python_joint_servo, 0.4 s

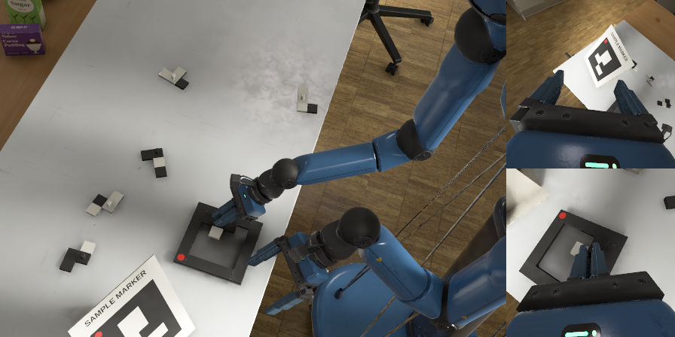R joints -4 -1 78 13 -31 162, 569 -155 51, 71 17 -68, 24 -97 0, 11. L joints -20 2 137 -26 -95 -158, 514 163 388, 74 20 -64, 26 -97 0, 94. Torso joints 831. Base. Camera 673 672 1662, -11 -51 -85, -99 8 8
right.servo_j([-0.069, -0.017, 1.363, 0.235, -0.548, 2.821])
right.gripper.move(0.011)
left.servo_j([-0.347, 0.041, 2.396, -0.457, -1.656, -2.763])
left.gripper.move(0.094)
torso.move(0.831)
base.move(0.000, 0.000, 0.000)

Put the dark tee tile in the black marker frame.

right.servo_j([-0.072, -0.013, 1.343, 0.237, -0.533, 2.819])
right.gripper.move(0.000)
